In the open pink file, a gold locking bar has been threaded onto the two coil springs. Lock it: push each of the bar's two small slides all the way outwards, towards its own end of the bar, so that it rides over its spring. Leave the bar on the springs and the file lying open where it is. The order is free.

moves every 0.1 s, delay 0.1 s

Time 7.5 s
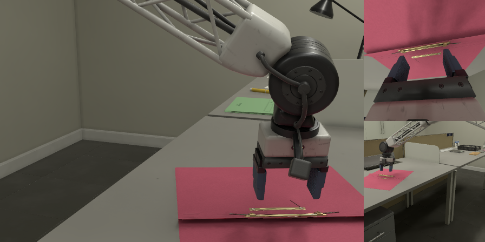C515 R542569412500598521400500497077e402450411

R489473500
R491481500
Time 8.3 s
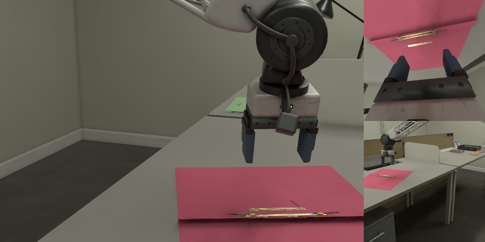C515 R537556412500598521400500497077e396441411

hold
hold
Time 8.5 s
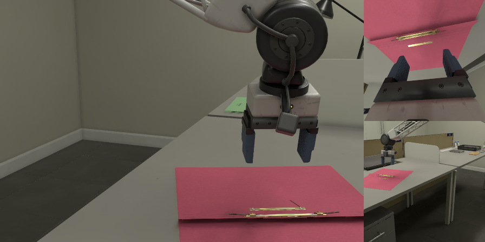C515 R537556412500598521400500497077e396441411

hold
hold
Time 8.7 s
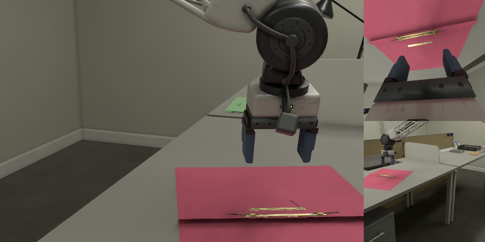C515 R537556412500598521400500497077e396441411

hold
hold
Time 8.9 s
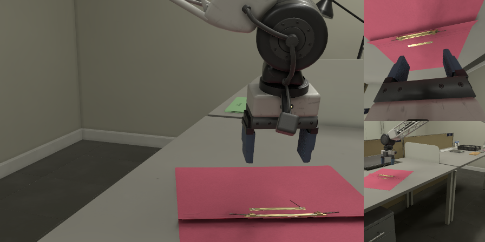C515 R537556412500598521400500497077e396441411

done
